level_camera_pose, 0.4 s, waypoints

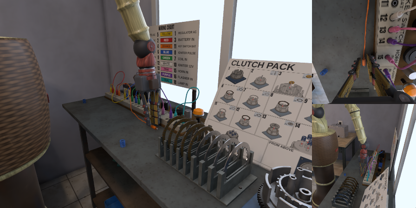R -25 297 701, 6 99 -8, 78 0 62, 20. Camera 330, -1 31 95, 100 3 0
R494574425506599492578500562020

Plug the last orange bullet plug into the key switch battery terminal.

R494578425507599492579500562020
